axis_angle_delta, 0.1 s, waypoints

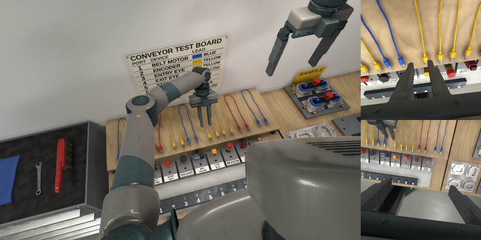R 444 -278 1448, 0 0 -100, 0 -100 0, 128. L 570 -70 1015, -43 0 -90, -1 -100 0, 30. Base. Camera 78 122 1861, 54 -7 -84, -23 -97 -6

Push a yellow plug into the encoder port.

right position: 0.0 0.0 0.0
left position: -0.4 -1.2 -1.8; rotation: 0.25 0.97 0.08 0.5
base: 0.0 0.0 -0.1
